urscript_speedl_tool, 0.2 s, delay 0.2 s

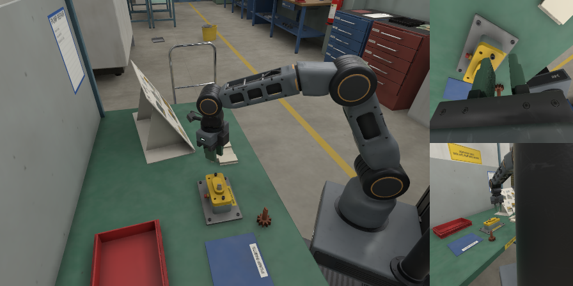R -5 504 637, 4 100 3, 59 -4 81, 24. Base. Camera 633, 0 59 81, 100 1 0

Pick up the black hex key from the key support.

speedl(in_tool([0.075, 0.192, 0.003, -0.07, -0.12, -1.75]), a=5)
rq_move(190)
set_base([0.000, 0.000, 0.00])
